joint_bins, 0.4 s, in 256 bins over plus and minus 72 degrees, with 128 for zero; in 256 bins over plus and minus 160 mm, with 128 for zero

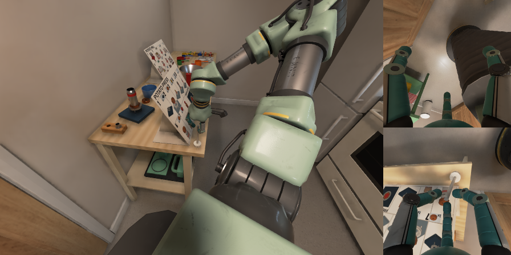R joints 7 123 -31 132 -113 60 126, 299 -511 129, 16 -22 -96, 24 95 -18, 25, tips 0 -21 146, 18 10 147, -18 10 147. L joints 159 18 -142 141 149 -48 171, 282 136 222, 0 0 -100, 0 -100 0, 142, tips 0 82 147, 71 -41 147, -71 -41 147. Torso joints 308. Base. Head -59 41. Camera 67 -74 551, 39 -64 -66, -85 -52 0

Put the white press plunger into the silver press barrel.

127 127 128 128 126 128 129 45 128 128 128 128 128 128 128 128 128 128 128 128 128 128 128 128 255 128 128 128 128 128 128 128 128 128 128 128 128 128 128 128
